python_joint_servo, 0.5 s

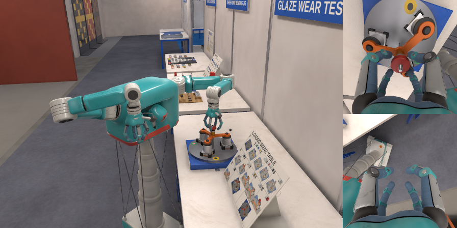R joints 98 90 -69 121 -62 98 -12, 343 -330 333, 0 0 -100, -40 -92 0, 38, tips 0 -26 123, 26 0 123, 0 26 123, -25 0 123. L joints 75 63 -62 125 -85 94 2, 360 219 190, -2 2 -100, 24 -97 -2, 48, tips 0 31 123, 31 0 123, 0 -31 123, -30 0 123. Torso joints 493. Base. Camera 1217 -1003 897, -64 66 -38, 73 69 -4
right.servo_j([1.708, 1.578, -1.211, 2.115, -1.088, 1.717, -0.207])
right.gripper.move(0.038)
right.move_thumb(0.000, -0.026, 0.123)
right.move_index(0.026, 0.000, 0.123)
right.move_middle(0.000, 0.026, 0.123)
right.move_ring(-0.025, 0.000, 0.123)
left.servo_j([1.307, 1.103, -1.084, 2.187, -1.485, 1.640, 0.028])
left.gripper.move(0.048)
left.move_thumb(0.000, 0.031, 0.123)
left.move_index(0.031, 0.000, 0.123)
left.move_middle(0.000, -0.031, 0.123)
left.move_ring(-0.030, 0.000, 0.123)
torso.move(0.493)
base.move(0.000, 0.000, 0.000)

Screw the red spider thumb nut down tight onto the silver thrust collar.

right.servo_j([1.714, 1.578, -1.208, 2.109, -1.082, 1.724, -0.208])
right.move_thumb(0.000, -0.025, 0.123)
right.move_middle(0.000, 0.025, 0.123)
left.servo_j([1.346, 1.120, -1.121, 2.190, -1.468, 1.612, 1.218])
left.move_thumb(0.000, 0.030, 0.123)
left.move_index(0.030, 0.000, 0.123)
left.move_middle(0.000, -0.030, 0.123)
torso.move(0.490)
